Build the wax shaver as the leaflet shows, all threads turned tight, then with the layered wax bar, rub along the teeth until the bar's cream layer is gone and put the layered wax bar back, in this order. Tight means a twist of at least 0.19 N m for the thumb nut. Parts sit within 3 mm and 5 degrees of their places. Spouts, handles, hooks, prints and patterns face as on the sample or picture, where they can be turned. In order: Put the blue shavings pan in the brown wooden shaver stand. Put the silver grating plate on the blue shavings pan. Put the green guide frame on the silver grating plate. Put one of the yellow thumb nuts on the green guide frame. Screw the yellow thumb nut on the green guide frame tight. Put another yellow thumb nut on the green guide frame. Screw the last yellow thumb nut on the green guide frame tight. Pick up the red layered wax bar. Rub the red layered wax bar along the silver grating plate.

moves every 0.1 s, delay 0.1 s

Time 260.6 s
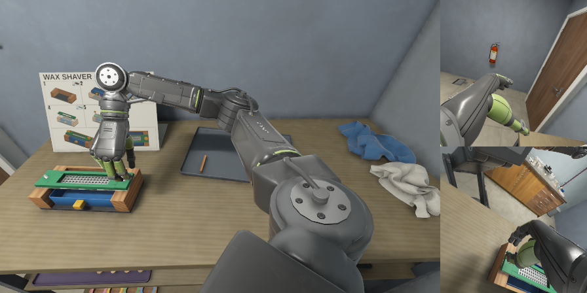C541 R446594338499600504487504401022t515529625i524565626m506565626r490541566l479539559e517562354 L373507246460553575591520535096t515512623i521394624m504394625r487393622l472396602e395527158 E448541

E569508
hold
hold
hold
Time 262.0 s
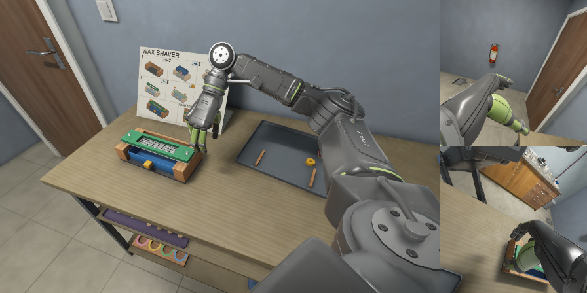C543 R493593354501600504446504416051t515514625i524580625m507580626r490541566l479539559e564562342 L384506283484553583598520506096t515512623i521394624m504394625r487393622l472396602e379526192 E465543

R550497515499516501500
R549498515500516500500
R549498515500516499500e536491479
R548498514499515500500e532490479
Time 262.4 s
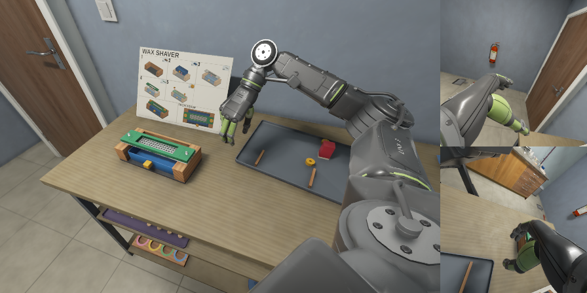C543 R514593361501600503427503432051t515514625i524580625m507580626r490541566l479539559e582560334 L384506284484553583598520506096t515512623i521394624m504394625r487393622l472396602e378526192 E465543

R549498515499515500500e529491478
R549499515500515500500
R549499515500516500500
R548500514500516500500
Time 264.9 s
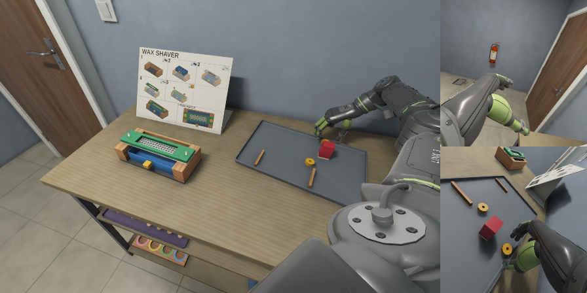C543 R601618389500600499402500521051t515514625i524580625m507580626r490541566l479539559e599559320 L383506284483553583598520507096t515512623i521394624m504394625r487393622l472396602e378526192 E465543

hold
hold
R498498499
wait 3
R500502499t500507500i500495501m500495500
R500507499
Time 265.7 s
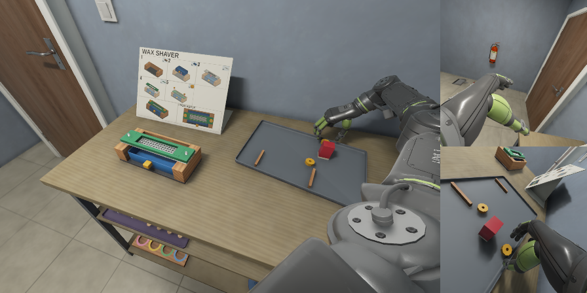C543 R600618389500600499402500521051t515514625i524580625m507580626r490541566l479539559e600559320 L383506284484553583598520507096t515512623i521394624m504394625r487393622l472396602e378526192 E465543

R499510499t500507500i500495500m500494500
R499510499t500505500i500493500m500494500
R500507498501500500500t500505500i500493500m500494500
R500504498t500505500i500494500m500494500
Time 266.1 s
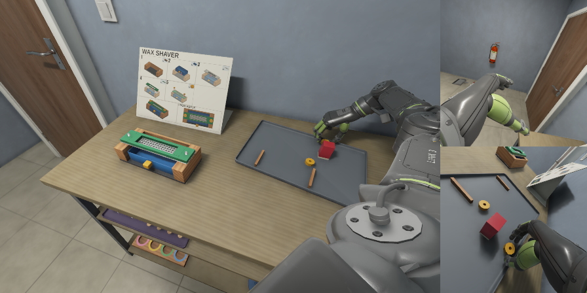C543 R600622389500600499402500521036t515522625i524573626m506573626r490541566l479539559e599560320 L383506284484553583598520507096t515512623i521394624m504394625r487393622l472396602e378526192 E465543

R500502499t500506500i500493500m500494500
Rt500506500i500493500m500494500
Rt500501500i500496500m500494500
Rt501506498i500497499m500498499
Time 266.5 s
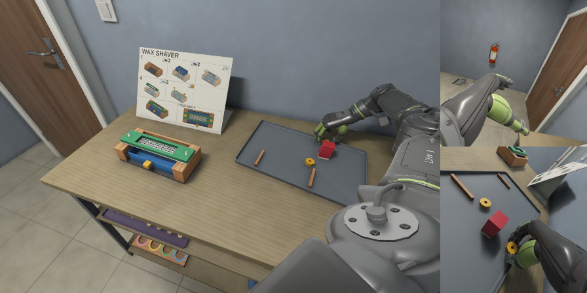C543 R600624389500600500402500522024t515526625i524565626m506566626r490541566l479539559e599561320 L383506284484553583598520506096t515512623i521394624m504394625r487393622l472396602e378526192 E465543

Rt501514496i499495498m500497498r500500498l500500498
R500497499t502520494i499492497m499494497r500500497
R499491499i498490497m499492497r500500497l501500497
R499483499t502518495i498489497r500500497
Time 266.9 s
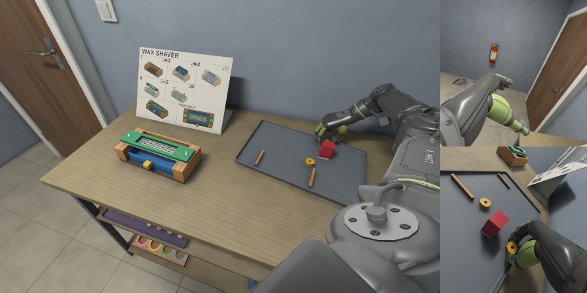C543 R600623389500600500402500521022t515529624i524565626m506565625r490541564l479539558e599560320 L383506284483553583598520507096t515512623i521394624m504394625r487393622l472396602e378526192 E465543

R500470499r500500497l501500498
R499459499m500492497r500500497l500500498
R495455497500499501500r500500497l500500498
R488457496500497501500
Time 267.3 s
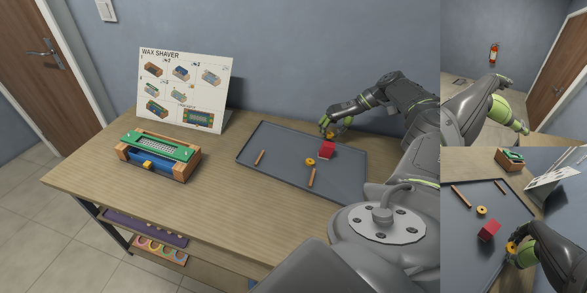C543 R600612389500600500402500522021t515528624i524565626m506564625r490540561l479539555e601557318 L383506284483553583598520507096t515512623i521394624m504394625r487393622l472396602e378526192 E465543

R474466493500494500500r500501497l500501498
R459476490500491500500
R451488487500489500500
R448496486499488500500r499501499l500501499
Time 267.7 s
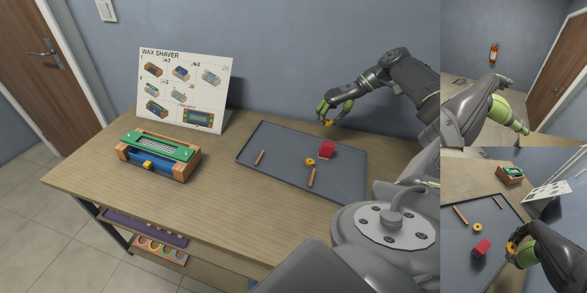C543 R590598386500600500401500513021t515528624i524565626m506564625r490541558l479540553e604553314 L383506284483553583598520507096t515512623i521394624m504394625r487393622l472396602e378526192 E465543

R446499486499488500500
R446499487500488501500
R446499487500487501500r500501499l500501499
R446499487500487501500
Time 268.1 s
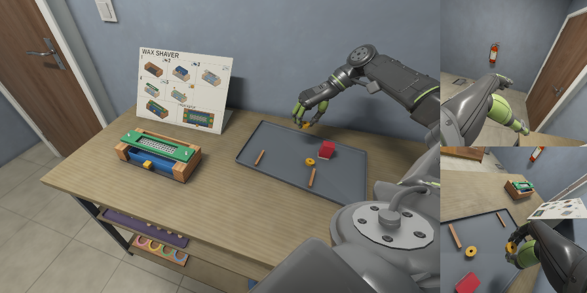C543 R567597380500600500400500495021t515528624i524565626m506564625r490542557l478541552e605552313 L383506284483553583598520507096t515512623i521394624m504394625r487393622l472396602e378526192 E465543

R446499487500488500500
R447498487500488500500
R447498486500487501500e484506518 Le500500499
R446499486500487501500
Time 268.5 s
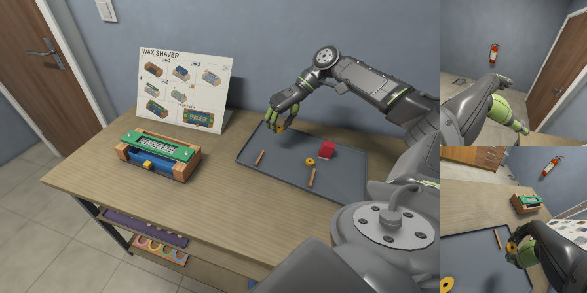C543 R544597375500600499403500476021t515528624i524565626m506564625r490543556l478542551e600556319 L383506284483553583598520507096t515512623i521394624m504394625r487393622l472396602e378526192 E465543

R446498486501488500500
R447499486500488500500
R447498487500488501500
R447499486500488501500
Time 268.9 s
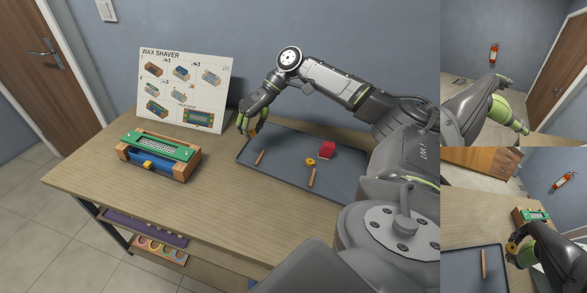C543 R521597369500600500409500458021t515528624i524565626m506564625r490543556l478542551e590559328 L383506284483553583598520507096t515512623i521394624m504394625r487393622l472396602e378526192 E465543

R447499486500488500500
R447498486500488500500e459505521
R447498486500487501500e457502519
R448499487501488501500e456501516
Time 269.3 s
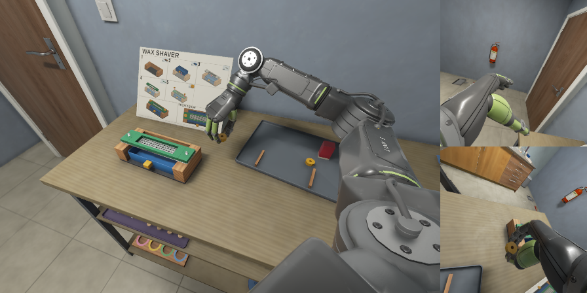C543 R497597363500600499419499442021t515528624i524565626m506564625r490543556l478542551e574562338 L383506284483553583598520507096t515512623i521394624m504394625r487393622l472396602e379526192 E465543

R452502487501489500500
R458504488500490500500
R472508492500493500500
R485509496500496501500
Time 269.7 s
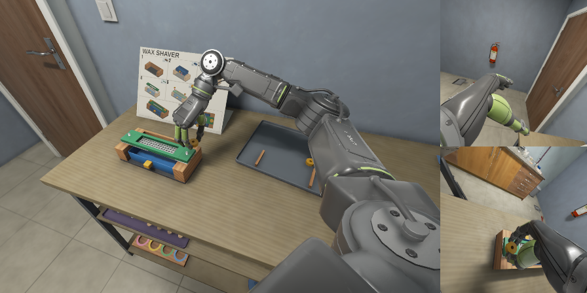C543 R477598357500600499430499428021t515528624i524565626m506564625r490543556l478542551e555564343 L384506284484553583598520507096t515512623i521394624m504394625r487393622l472396602e379526192 E465543

R496506498500499501500
hold
R501499499
hold
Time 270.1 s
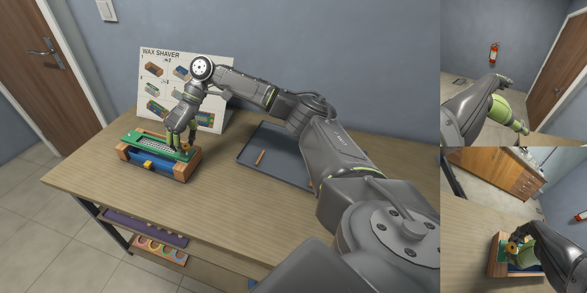C543 R473601356500600499433499426021t515528624i524565626m506564625r490543556l478542551e551565344 L384506283484553583598520507096t515512623i521394624m504394625r487393622l472396602e379526192 E465543

hold
Rt501518495r500501500
R502499500
hold
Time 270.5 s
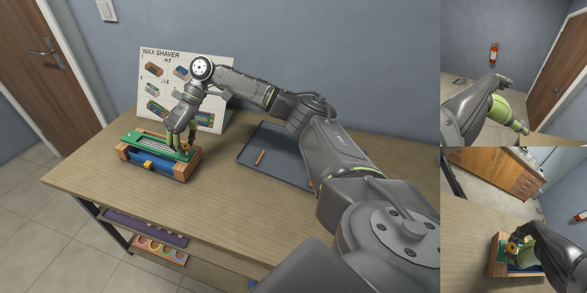C543 R472601356499600499432499426021t515528624i524565626m506564625r490543556l478542551e551565344 L384506283484553583598520507096t515512623i521394624m504394625r487393622l472396602e379526192 E465543

R502499499
hold
hold
hold
R500502499
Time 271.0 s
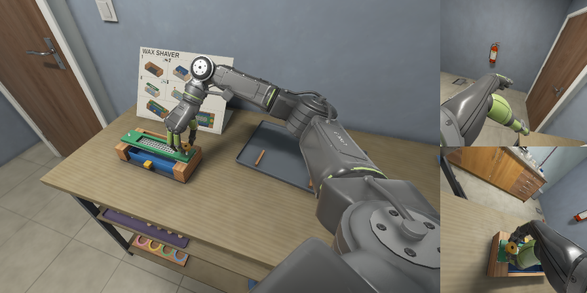C543 R473601356499600499432499426021t514528624i524565626m506564625r490543556l478542551e552565344 L384506284484553583598520507096t515512623i521394624m504394625r487393622l472396602e379526192 E465543

R500504499500499499500
R501505499
R501505499
R501505499
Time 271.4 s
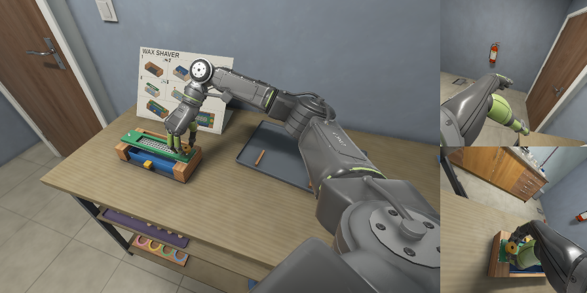C543 R473603356500600499433500426021t514528624i524565626m506564625r490543556l478542551e551566344 L384506284484553583598520507096t515512623i521394624m504394625r487393622l472396602e379526192 E465543

R501504500
hold
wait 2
Rt501513497i499492498m500494498
Rt500505499i500497499m500498499
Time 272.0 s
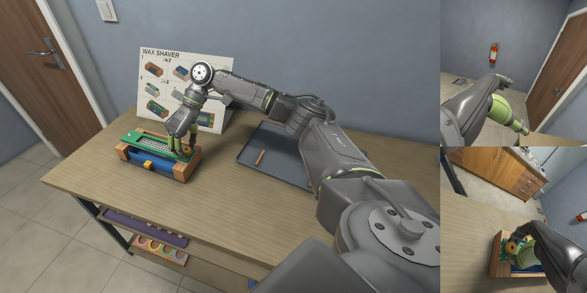C543 R473604356500600499433500426022t514528625i524565626m506564625r490543556l478542551e551567344 L384506284484553583598520507096t515512623i521394624m504394625r487393622l472396602e379526192 E465543

Rt500499500i500501500m500501500
Rt500497500i500503500m500503500
Rt500495500i500505500m500505500
Rt500495500i500506500m500506500r500498503l501498502
R500499499t501497500i500504500m500504500r500499503l500499503
Rt501499500i500501500r500498506l501498505
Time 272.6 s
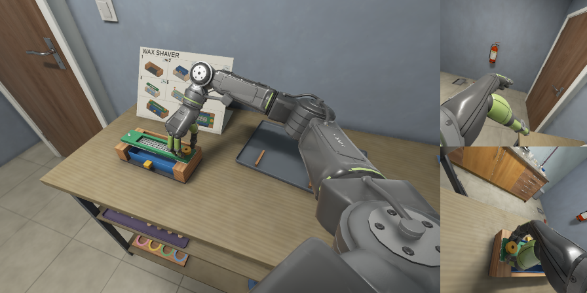C543 R473605356500600499433500426032t514523625i524570626m506570625r490543557l478542551e551567343 L384506284484553583598520507096t515512623i521394624m504394625r487393622l472396602e379526192 E465543

R499498499r500499504l500499503
R490498504l501498503
R485497505501501500500t500501500r500500502l501499503
R502498490r500500502
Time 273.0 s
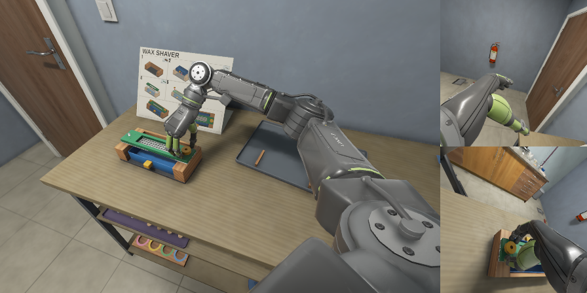C543 R471604357500600499433500426035t515522625i524571626m506572625r490541562l478539556e549566344 L384506284484553583598520507096t515512623i521394624m504394625r487393622l472396602e379526192 E465543

R524498476r500500502e534499496
R529498484r500500502l500500501
R516498502
R491500520
